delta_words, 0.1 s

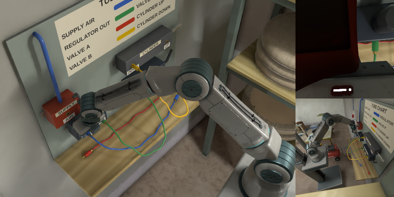R -238 1042 752, -23 95 22, 70 0 72, 25. Base. Camera 1179, -1 75 66, 100 1 0

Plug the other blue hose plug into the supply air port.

R up 1 near 1 ccw 1 tipright 1
